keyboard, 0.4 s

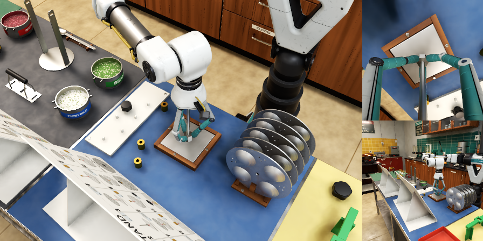R 17 838 608, 0 100 0, -100 0 8, 16, tips 0 -14 198, 13 7 199, -12 7 199. Base. Camera 879, 0 79 62, 100 0 0

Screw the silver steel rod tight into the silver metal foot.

> e46 x15 middle -1 -1 0
